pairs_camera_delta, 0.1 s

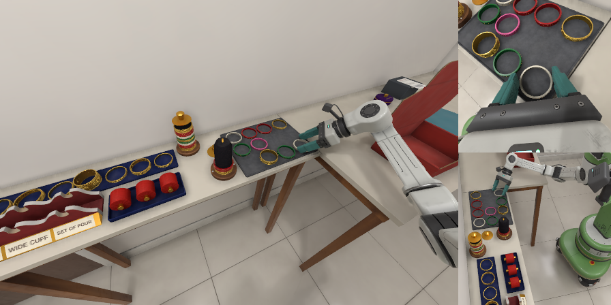R 287 -39 664, -66 32 68, 35 -67 65, 67. Base. Camera 1372, 0 -70 -72

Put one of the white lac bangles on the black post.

position x=+0 y=-5 z=-5 grip=-4 | base forward=+0 left=+0 turn_left=+0.0
